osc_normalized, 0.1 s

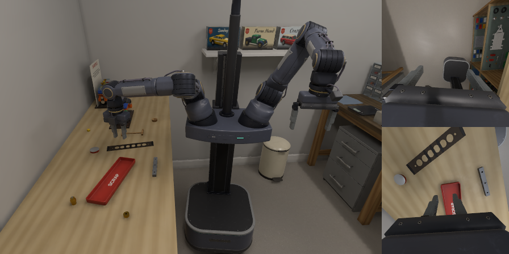R 321 -521 147, -1 0 -100, 20 98 0, 36. L 495 238 321, 0 0 -100, 0 -100 0, 110. Base. Camera 1243 -130 697, -88 -6 -47, -7 100 1

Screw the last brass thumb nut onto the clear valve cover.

[0.135, 0.048, -0.025, 0.001, -0.003, 0.095, 0.35, 0.000, 0.000, 0.000, 0.000, 0.000, 0.000, -1.00, 0.000, 0.000, 0.000]
